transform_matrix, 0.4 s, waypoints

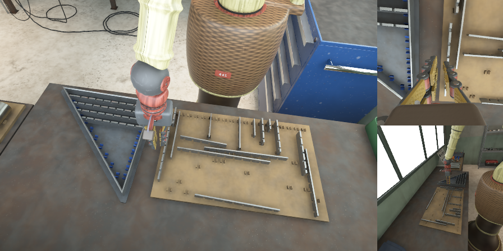R 523 -147 87, -1 -1 -100, -22 98 -1, 12. Camera 856 15 714, -55 -11 -83, -26 97 4
matrix: -0.976 -0.219 -0.006 0.523 -0.219 0.976 -0.011 -0.147 0.008 -0.010 -1.000 0.087; gripper: 0.012

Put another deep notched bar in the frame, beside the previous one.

matrix: -0.991 -0.132 -0.003 0.528 -0.132 0.991 -0.003 -0.127 0.003 -0.002 -1.000 0.074
